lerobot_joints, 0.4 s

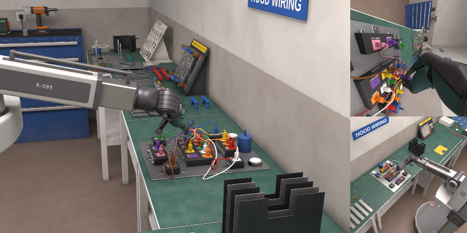R joints 0 77 85 59 -64 -149, 688 149 127, 68 26 -69, -35 93 0, 0, tips 18 37 122, 16 60 122, 7 32 70, -8 28 64, -17 31 56. Torso joints 698. Base. Camera 429 -1294 678, 14 93 -33, 99 -15 0
{"j1.pos": 0.4, "j2.pos": 77.4, "j3.pos": 84.9, "j4.pos": 59.1, "j5.pos": -64.2, "j6.pos": -148.8, "grip.pos": 0, "thumb_x.pos": 17.5, "thumb_y.pos": 36.7, "thumb_z.pos": 122.0, "index_x.pos": 16.1, "index_y.pos": 59.9, "index_z.pos": 121.8, "middle_x.pos": 6.8, "middle_y.pos": 32.3, "middle_z.pos": 69.7, "ring_x.pos": -8.3, "ring_y.pos": 28.5, "ring_z.pos": 64.1, "little_x.pos": -17.2, "little_y.pos": 30.8, "little_z.pos": 56.2, "t1.pos": 698.2, "forward.pos": 0.0, "left.pos": 0.0, "turn_left.pos": 0.0}

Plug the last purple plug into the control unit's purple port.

{"j1.pos": 5.1, "j2.pos": 72.8, "j3.pos": 116.7, "j4.pos": 64.9, "j5.pos": -69.5, "j6.pos": -164.3, "grip.pos": 0, "thumb_x.pos": 18.5, "thumb_y.pos": 47.0, "thumb_z.pos": 118.3, "index_x.pos": 17.5, "index_y.pos": 50.9, "index_z.pos": 119.6, "middle_x.pos": 6.8, "middle_y.pos": 32.6, "middle_z.pos": 70.4, "ring_x.pos": -8.2, "ring_y.pos": 28.6, "ring_z.pos": 63.2, "little_x.pos": -16.3, "little_y.pos": 30.8, "little_z.pos": 57.4, "t1.pos": 698.2, "forward.pos": 0.0, "left.pos": -0.1, "turn_left.pos": 0.0}
